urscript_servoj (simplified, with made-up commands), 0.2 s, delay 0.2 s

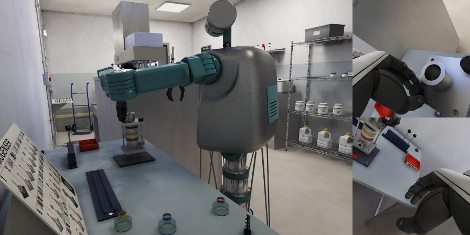R joints 96 55 -83 127 77 -63 31, 421 -129 258, 0 0 -100, 70 71 0, 38, tips 14 20 124, 24 73 125, 7 73 125. L joints 72 66 -64 105 98 -64 -26, 468 269 206, -1 1 -100, -50 87 2, 22, tips 15 -28 124, 24 -65 125, 6 -66 125. Torso joints 366. Base. Camera -372 1018 393, 56 -81 -18, -82 -57 -3
right: servoj([1.6728, 0.9529, -1.4557, 2.2177, 1.3382, -1.0960, 0.5443])
right: rq_move(154)
right: set_thumb([0.014, 0.020, 0.124])
right: set_index([0.024, 0.073, 0.125])
right: set_middle([0.007, 0.073, 0.125])
left: servoj([1.2625, 1.1480, -1.1180, 1.8245, 1.7093, -1.1246, -0.4608])
left: rq_move(196)
left: set_thumb([0.015, -0.028, 0.124])
left: set_index([0.024, -0.065, 0.125])
left: set_middle([0.006, -0.066, 0.125])
set_torso([0.366])
set_base([0.000, 0.000, 0.0000])

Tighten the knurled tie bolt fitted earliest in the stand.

right: servoj([1.6756, 0.9519, -1.4542, 2.2166, 1.3411, -1.0986, 0.5438])
right: set_thumb([0.015, 0.020, 0.124])
left: servoj([1.2251, 1.1917, -1.1121, 2.1302, 1.0985, -1.1713, 0.6437])
left: rq_move(204)
left: set_thumb([0.015, -0.033, 0.124])
left: set_index([0.024, -0.066, 0.125])
left: set_middle([0.007, -0.067, 0.126])
set_torso([0.365])
set_base([0.000, 0.000, 0.0001])
